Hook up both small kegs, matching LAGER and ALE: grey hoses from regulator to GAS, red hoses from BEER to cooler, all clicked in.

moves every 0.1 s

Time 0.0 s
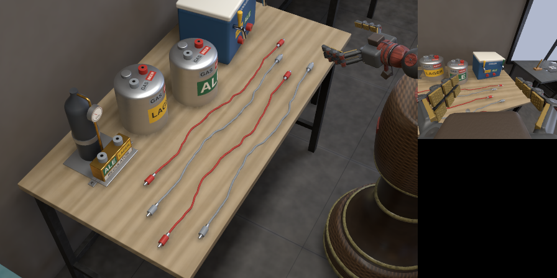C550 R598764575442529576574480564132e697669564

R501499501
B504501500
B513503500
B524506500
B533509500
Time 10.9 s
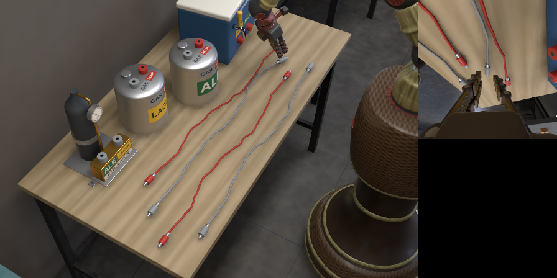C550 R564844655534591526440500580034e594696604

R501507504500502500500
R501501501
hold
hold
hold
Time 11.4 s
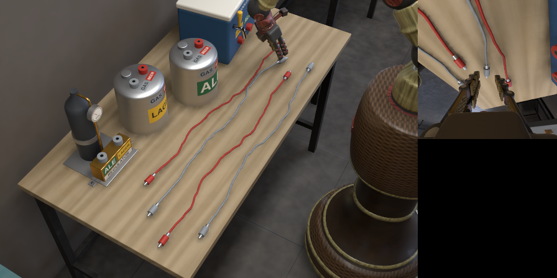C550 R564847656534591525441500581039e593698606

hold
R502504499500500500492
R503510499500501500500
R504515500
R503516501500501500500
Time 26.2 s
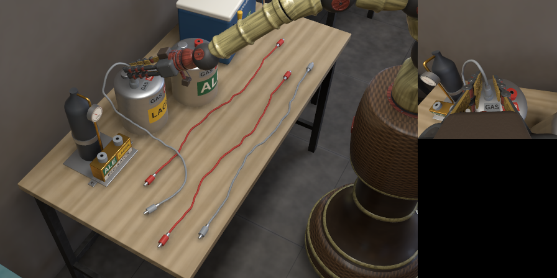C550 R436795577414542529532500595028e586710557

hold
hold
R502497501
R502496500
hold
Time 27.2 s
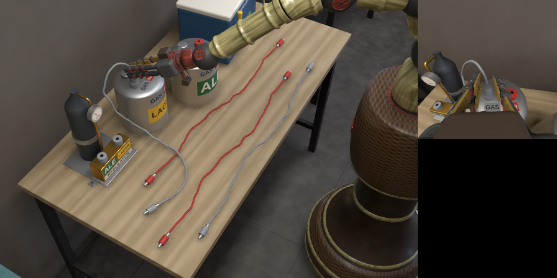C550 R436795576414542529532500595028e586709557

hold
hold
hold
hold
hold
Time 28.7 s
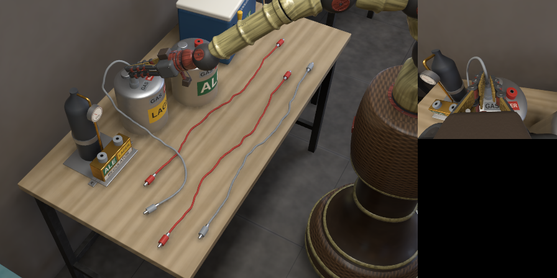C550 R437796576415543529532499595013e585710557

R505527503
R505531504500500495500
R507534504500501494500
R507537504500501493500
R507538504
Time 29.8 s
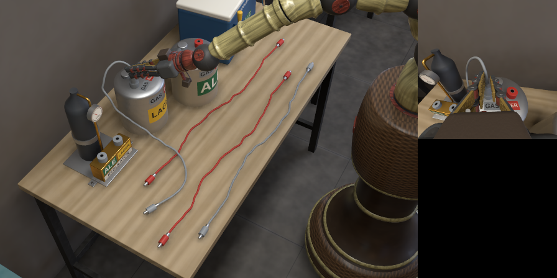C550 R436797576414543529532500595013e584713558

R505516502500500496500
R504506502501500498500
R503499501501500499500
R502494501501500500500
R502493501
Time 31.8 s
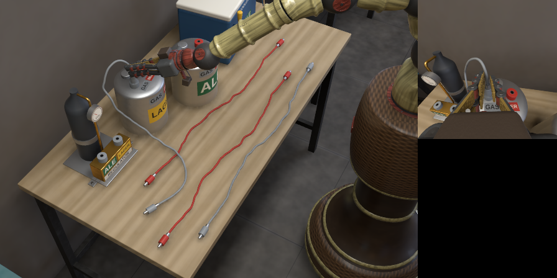C550 R436795576414542529532500595014e587711557

hold
hold
hold
hold
hold
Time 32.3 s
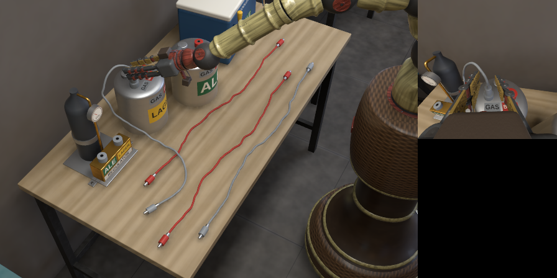C550 R436795576414542529532500595039e587711557

R508496499
R515492496
R526486490
R535484483500501500500
R535492473495505500500
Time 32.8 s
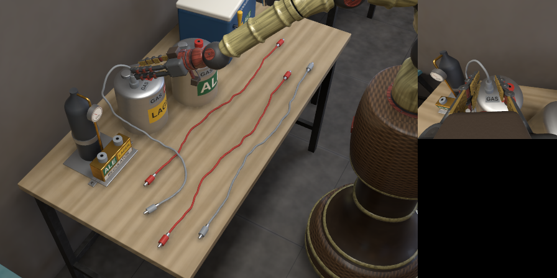C550 R446791572414542529532501595039e595705556

R529504464488510500500
R517514462482514500500
R508517466479516500500
R503517471478516500500
R504516473478516499500
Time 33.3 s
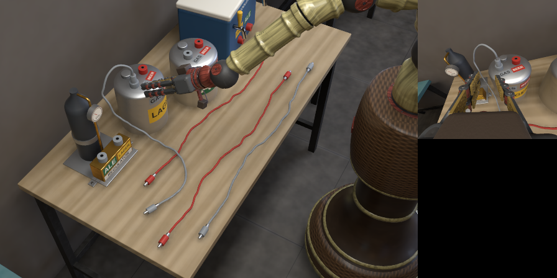C550 R454797555421551534553527581039e595702546

R505515473478517499500
R505515472478517499500
R504516472478517498500
R503515472478516498500
R504515472478516497500
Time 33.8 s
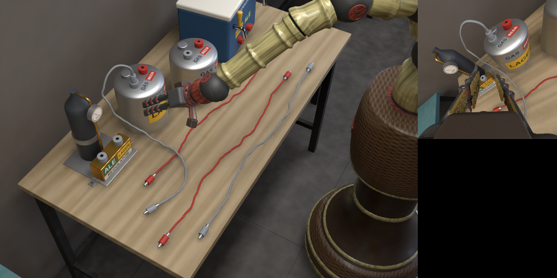C550 R455806540433567533573551545039e589704539

R505516472478516497500
R504515473478516497500
R504515473478516496500
R504515472478516495500
R504516472478516495500
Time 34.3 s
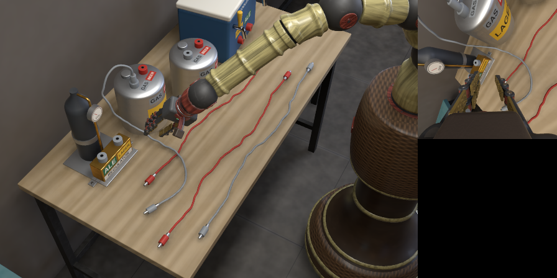C550 R457815525447582522584554500039e583707535

R504516472478515495500
R504515472478515495500
R504514472478515494500
R504515472477515494500
R504516472477515493500
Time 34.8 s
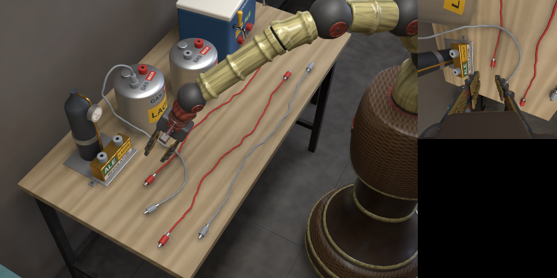C550 R458825510460592501583537458039e577713534

R503515472477515493500
R503517472478514493500
R503521472478514493500
R502527473482511494500
R500532476487508496500
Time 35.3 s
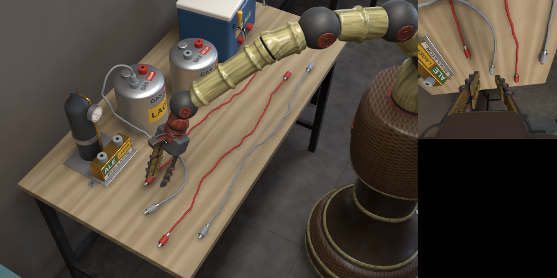C550 R458836495469592476572506430039e571723534

R500531483492504498500
R499524491
R500512498
hold
hold
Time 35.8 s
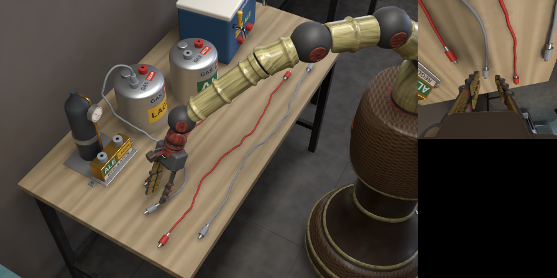C550 R458847489470591471569500428039e568731533

hold
R500503500500502500492
R498509499500504500500
R497515498500506500500
R496517498500507501500
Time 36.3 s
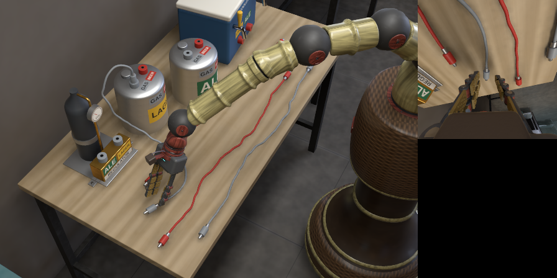C550 R457850489469591472565500424039e567735532

R496516498500506501500
R497514498
R498511499
R500509499500501500500
R500504500
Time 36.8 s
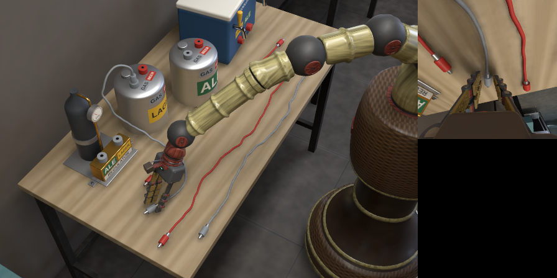C550 R454859488467591474561500421031e566741530

R501500500
hold
hold
R502499501500500501469
hold
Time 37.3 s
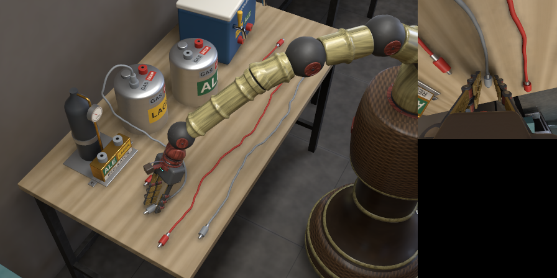C550 R454859488466591475561501420031e566742530

hold
hold
R502498500
hold
R502498500
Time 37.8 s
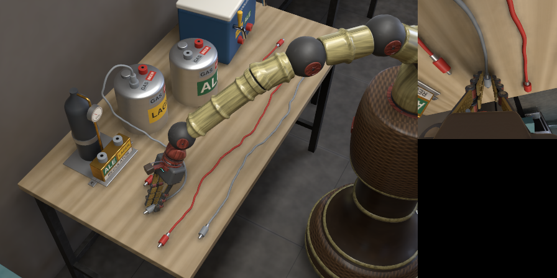C550 R454859488466591475560501420020e566742530

hold
hold
hold
R501497501
R501489501
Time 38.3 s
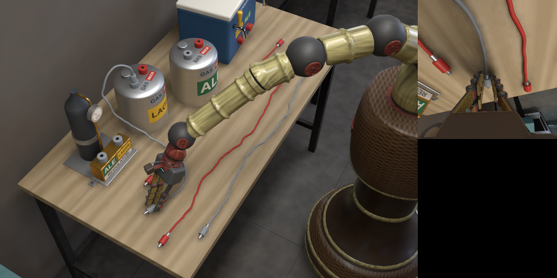C550 R454859488466591475561500420018e566742530

R501480501500499500500
R500466504502497501500
R501460507505494503500
R499462510510488505500
R499470511515483507500
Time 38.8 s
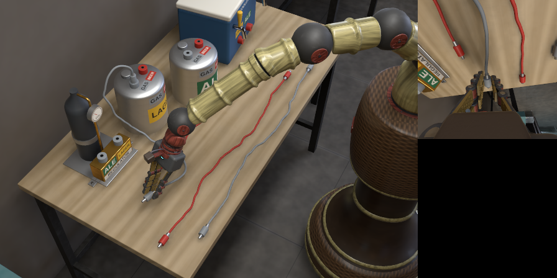C550 R454843491464591479570511429018e569731531

R498478512517481507500
R498481512518481507500
R498484514519482506500
R498484515519482506500
R498485516520482506500
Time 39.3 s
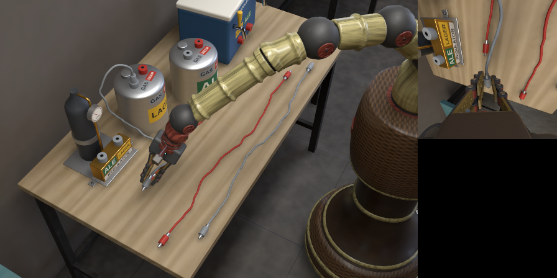C550 R452835497458590496585538464018e571725529

R498485516520482506500
R498487517520482505500
R497488518521483504500
R497488518521483503500
R497489518522484503500
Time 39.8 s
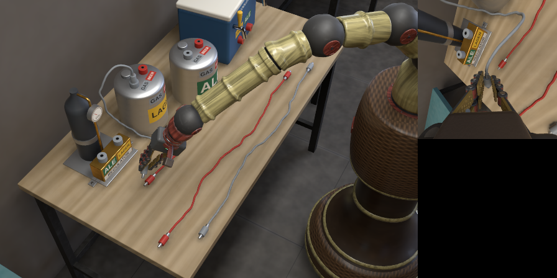C550 R450830506449585513586550509018e574722527

R497490518522484503500
R497489518522484503500
R496488518522484503500
R495489519523485502500
R494491519523486502500
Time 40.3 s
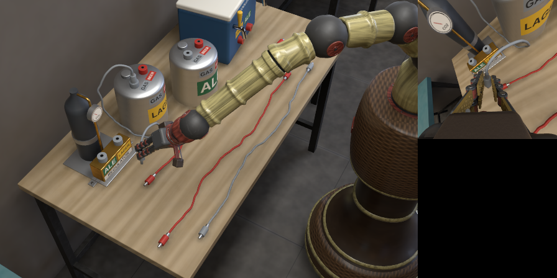C550 R446825516440574529575541551018e576721526

R493492518523486502500
R493493518523486502500
R491492518524487502500
R490493519524487502500
R488495519524488503500
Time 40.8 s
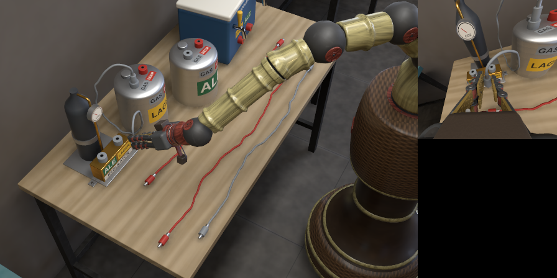C550 R441822525429557541558515580018e575726526

R484497521522491505500
R480498523518494507500
R476501524511496505500
R474503523505498503500
R477503519
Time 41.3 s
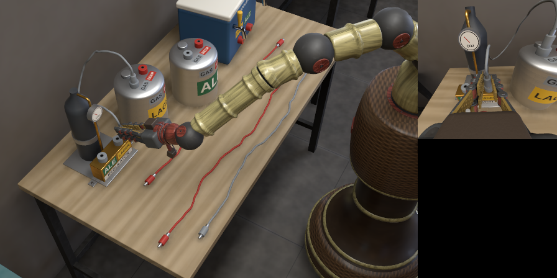C550 R428824536422542546551499586018e570738529

R483504513
R492501507
hold
hold
hold
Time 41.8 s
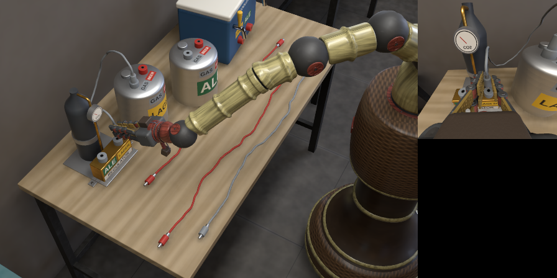C550 R425825538422542546551500586018e568742531

hold
R501498501
hold
hold
R502504502
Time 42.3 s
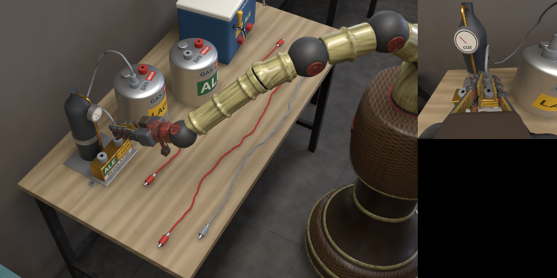C550 R424825538422542546551500586018e568743531

R501510503500500501500
R500512503
R500509502
R502506501
R503505501
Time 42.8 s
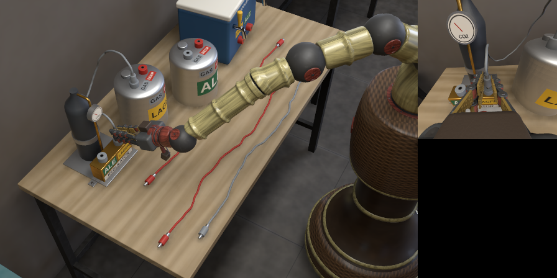C550 R424831539422541546551500586018e567748531

R503505501499500500500
R503507501499500499500
R503507501
hold
hold
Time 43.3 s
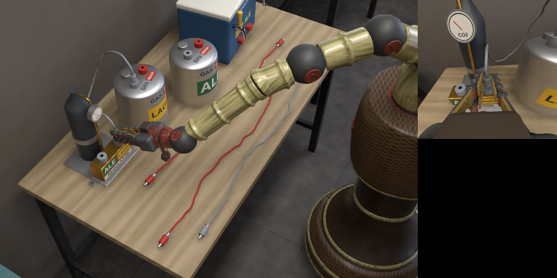C550 R424832539421541546551501586018e566749531

hold
hold
hold
R504510502499500498500
R504515502499500497500
R505521502499500496500
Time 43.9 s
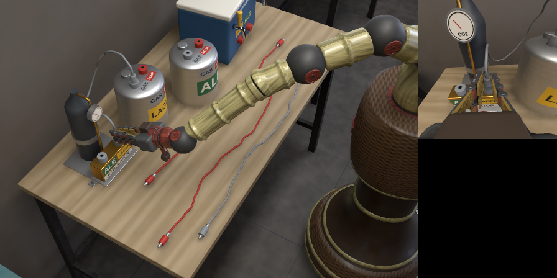C550 R424833539422542546551501586018e566750531

R506523502499500495500
R507528502498500494500
R508533503
R508537503498500493500
R509541503497500492500
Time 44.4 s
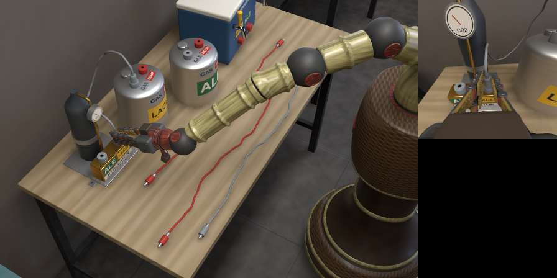C550 R424834539421541546551501586018e565754530

R509538503
hold
hold
R507532503499500492500
R506526503499500494500
R505516502499500496500
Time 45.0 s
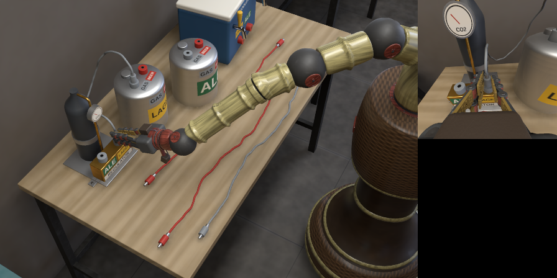C550 R424834539422541546552502586018e565754530

R503507502500500498500
R502500502500500499500
R501495501500500500500
R501493501
R501493501500499501500
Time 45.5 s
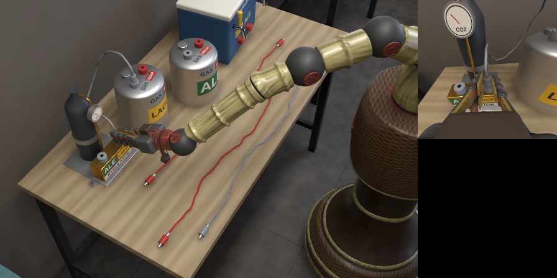C550 R424834539422541547552502586018e566751531

Re493498498
Re492500498
hold
hold
R503497501500500500500
hold
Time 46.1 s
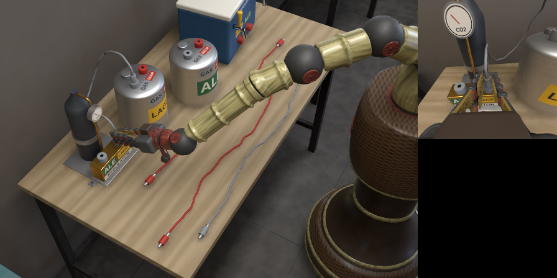C550 R424834539421541546551502586018e566749531

hold
hold
R503497501500500500521
hold
hold
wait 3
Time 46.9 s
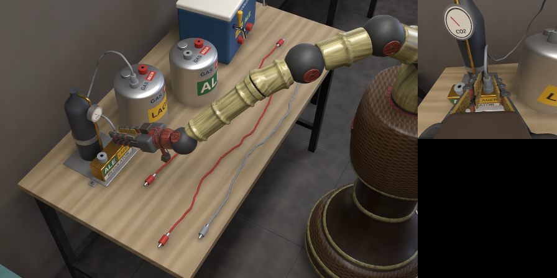C550 R424833539421541546551502586032e566749531

hold
hold
hold
R506493498500500501500
R512488494
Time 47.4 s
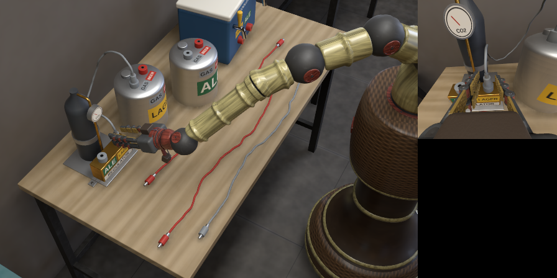C550 R425833538421541546551502586039e566748530

R523484489
R533482487501500500500
R544483494503500497500
R551485505505500494500
R554491520508500489500
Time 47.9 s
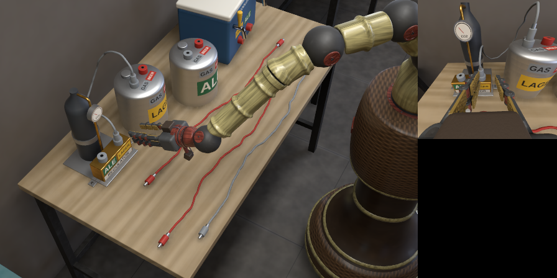C550 R445826536423542547550495586039e576732528

R554496532512500484500
R554499539514499480500
R554500540514498479500
R554499540513498479500
R555500540512498478500
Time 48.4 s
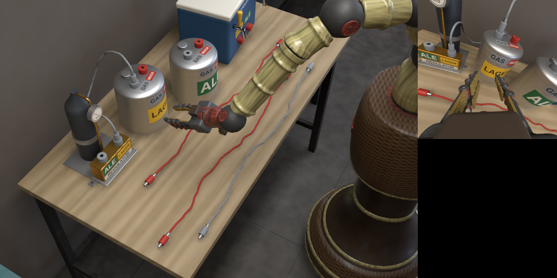C550 R472825554437554555538460583039e585713535

R555500540511497478500
R554500540510496478500
R554499540509495477500
R554499540508495477500
R555499540508495477500
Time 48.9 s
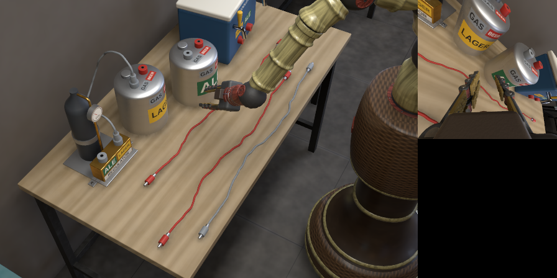C550 R500826574455566560510437577039e594698544

R555500539507494476500
R554500539505493476500
R554499539503493476500
R555500540502493477500
R555499539501492477500
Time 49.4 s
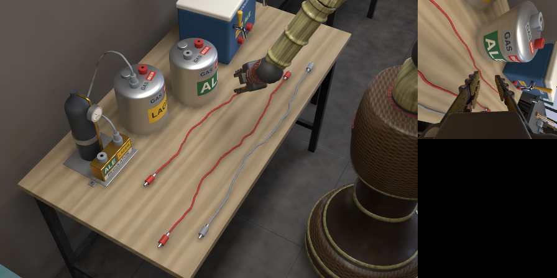C550 R527826594475576560473435571039e601687554

R555500539500491477500
R554499539499491477500
R555500539498490477500
R555500539496490478500
R555499539494489479500
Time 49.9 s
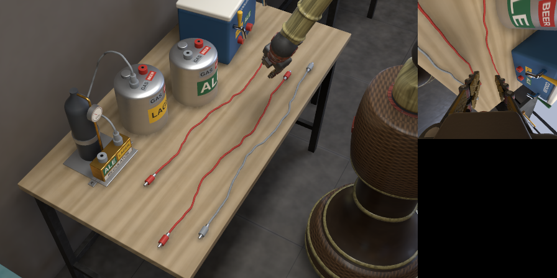C550 R554827613496584554438456565039e608678566

R555499539493489479500
R555499538493488480500
R554500538492488480500
R553501538490488482500
R551504537490489484500
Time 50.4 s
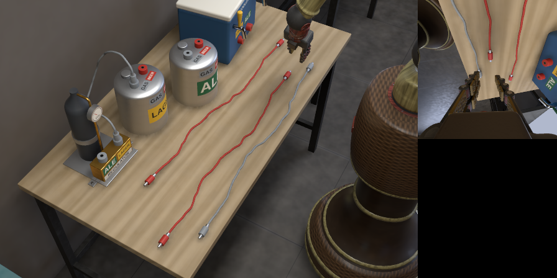C550 R582828632515590541416490553039e615673581

R544512532493492489500
R534521525496496494500
R521523516499498497500e488515523
R510520509e486515517
R503512503e489510509
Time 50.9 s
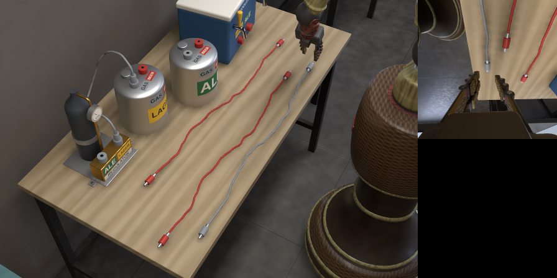C550 R594838642520591537412500548039e614678593

hold
R501499499500500500500
hold
R501499500
R500499500500500500492
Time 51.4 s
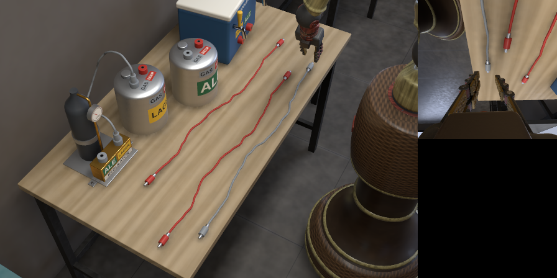C550 R594838642520591537412500548039e613679594

R501504501
R501510502
R502518503500501500500
R503523504
R504526503
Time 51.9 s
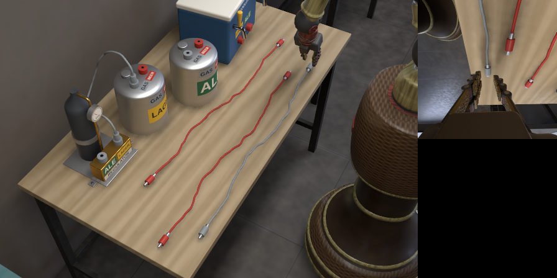C550 R594847644521591536413501549031e609684598

R503524503501501501500
R503521503
R503518503
R502515502
R502512502
